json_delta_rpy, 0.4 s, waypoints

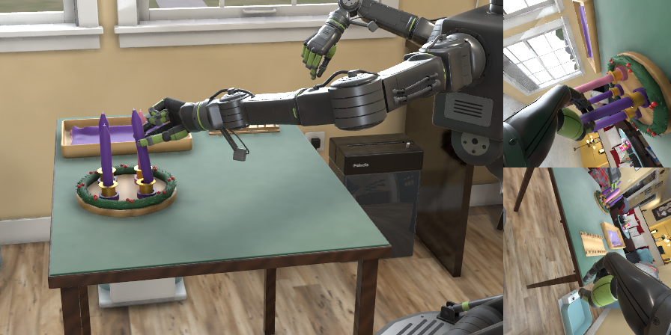R 622 -177 101, 25 1 -97, -1 100 0, 5, tips 15 32 124, 16 61 125, 6 44 74, -10 40 66, -22 39 60. L 519 607 141, 55 75 -37, -81 58 -2, 15, tips 14 -33 124, 24 -62 125, 7 -63 125, -10 -43 56, -22 -42 51. Base. Camera -649 1692 720, 58 -72 -38, -78 -63 1

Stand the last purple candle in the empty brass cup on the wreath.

{"right": {"position": {"x": 0.2, "y": 0.3, "z": -0.1}, "thumb": {"thumb_x": 0.6, "thumb_y": 0.6, "thumb_z": -0.2}, "index": {"index_x": -0.2, "index_y": 0.6, "index_z": 0.1}, "middle": {"middle_x": 0.0, "middle_y": -0.1, "middle_z": 0.0}, "ring": {"ring_x": -0.1, "ring_y": 0.1, "ring_z": -0.3}, "little": {"little_x": 0.4, "little_y": 0.1, "little_z": -0.1}}, "left": {"position": {"x": -9.1, "y": -6.6, "z": -1.8}, "rotation": {"roll": 3.2, "pitch": -4.7, "yaw": -0.5}, "grip": 0.00, "thumb": {"thumb_x": 4.2, "thumb_y": -28.0, "thumb_z": -12.0}, "index": {"index_x": -2.5, "index_y": 15.5, "index_z": -5.8}, "middle": {"middle_x": -1.1, "middle_y": 14.1, "middle_z": -6.3}, "ring": {"ring_x": -0.1, "ring_y": 0.4, "ring_z": 0.2}, "little": {"little_x": 0.4, "little_y": 0.0, "little_z": -0.1}}, "base": {"forward": 0.1, "left": 0.0, "turn_left": 0.0}}
